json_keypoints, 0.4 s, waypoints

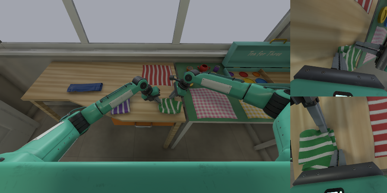R 622 -183 757, 1 40 -92, 100 -1 1, 4. L 588 -91 757, 1 -57 -82, -5 -82 57, 2. Base. Head 0 52. Camera 130 -2 1396, 61 0 -79, 0 -100 0
{"right": {"points": [621.0, -230.8, 867.5, 610.2, -183.1, 757.3, 634.6, -183.2, 757.6]}, "left": {"points": [586.9, -22.9, 855.4, 587.1, -100.4, 763.1, 588.3, -82.1, 750.4]}, "base": [0.0, 0.0, 0.000], "head": [-0.002, 0.907]}

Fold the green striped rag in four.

{"right": {"points": [621.1, -230.5, 866.7, 609.1, -183.2, 756.2, 636.3, -183.3, 756.6]}, "left": {"points": [586.8, -28.9, 864.1, 587.6, -111.9, 775.5, 589.3, -81.1, 754.5]}, "base": [-0.1, -0.4, 0.000], "head": [-0.005, 0.907]}
